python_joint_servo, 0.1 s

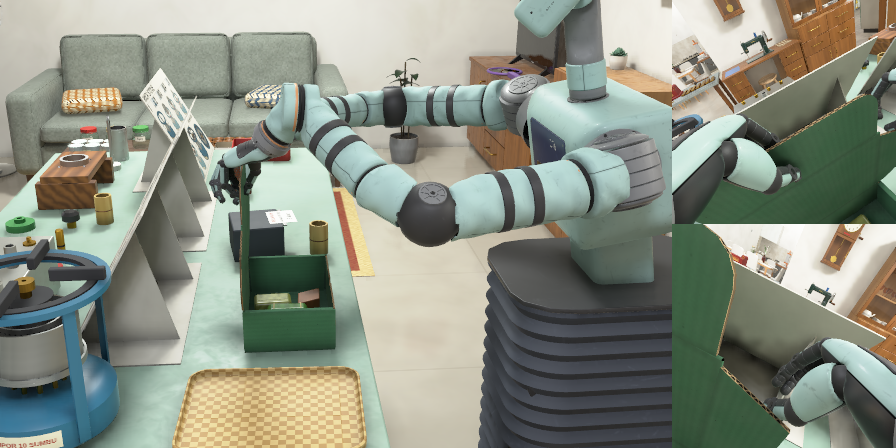R joints 78 54 -57 84 72 -58 78, 691 -155 966, 18 37 -91, 98 -7 17, 14, tips 13 26 104, 17 53 105, 3 53 105. L joints 86 31 -41 76 80 -91 87, 657 8 1036, 1 -38 -93, -100 0 -1, 0, tips 13 -34 104, 18 -43 105, 2 -43 105. Torso joints 198. Base. Camera 591 1327 1468, -7 -93 -35, -100 7 0
right.servo_j([1.363, 0.946, -0.995, 1.460, 1.253, -1.005, 1.364])
right.gripper.move(0.014)
right.move_thumb(0.013, 0.026, 0.104)
right.move_index(0.017, 0.053, 0.105)
right.move_middle(0.003, 0.053, 0.105)
left.servo_j([1.498, 0.547, -0.722, 1.330, 1.389, -1.581, 1.519])
left.gripper.move(0.000)
left.move_thumb(0.013, -0.034, 0.104)
left.move_index(0.018, -0.043, 0.105)
left.move_middle(0.002, -0.043, 0.105)
torso.move(0.198)
base.move(0.000, 0.000, 0.000)

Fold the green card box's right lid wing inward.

right.servo_j([1.367, 0.938, -0.996, 1.447, 1.254, -1.003, 1.357])
right.move_thumb(0.013, 0.026, 0.105)
right.move_index(0.018, 0.052, 0.105)
left.servo_j([1.492, 0.543, -0.727, 1.323, 1.383, -1.576, 1.515])
left.gripper.move(0.001)
left.move_thumb(0.017, -0.065, 0.086)
left.move_index(0.016, -0.026, 0.095)
left.move_middle(0.005, -0.032, 0.098)
